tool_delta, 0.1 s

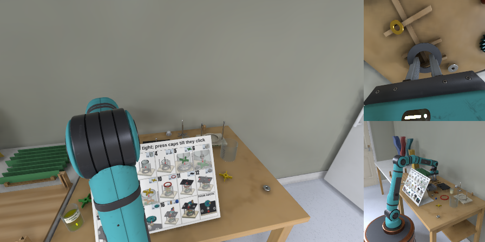R -379 560 744, 0 100 0, -7 0 -100, 25. Base. Camera 1393, 0 47 88, 100 1 0

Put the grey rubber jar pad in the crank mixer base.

R500500464500500500503
